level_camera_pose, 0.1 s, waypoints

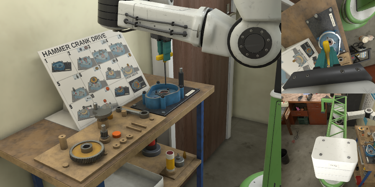R 68 339 1160, 0 100 -1, 65 0 -76, 15. Base. Camera 1376, -3 38 92, 100 7 0
R517585540500600499565500424015 B500500500

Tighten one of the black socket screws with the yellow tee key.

R519589542500600500571500430000
